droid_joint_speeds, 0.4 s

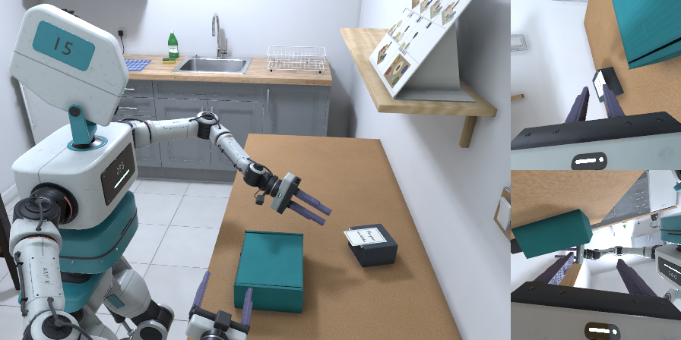R joints 70 59 -101 76 6 74 -98, 467 -174 925, 0 100 0, -92 0 39, 105. L joints 85 42 -102 91 11 -31 -5, 721 150 937, 89 -29 -36, -34 11 -93, 34. Torso joints 312. Base. Camera 619 -949 1673, -9 88 -47, 99 11 0

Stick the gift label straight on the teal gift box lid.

[0.00, 0.00, 0.00, 0.00, 0.00, 0.00, 0.00, 0.18, -0.90, -0.15, 0.84, -0.48, -1.46, 0.42, 0.59, 0.74, 0.000, 0.000, 0.000, 0.000]
